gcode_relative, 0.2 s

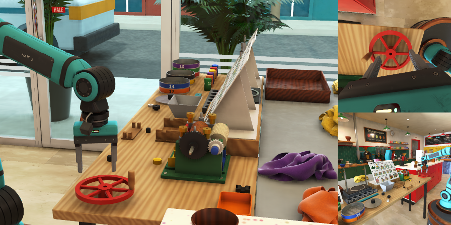R 440 -155 881, 0 -3 -100, -97 -22 1, 76. Base. Camera 775 -1351 1414, -11 95 -30, 99 12 1

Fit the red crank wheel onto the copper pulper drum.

G91 G1 X9.7 Y11.1 Z-12.7 A1.0 B0.1 C8.5 S76.4
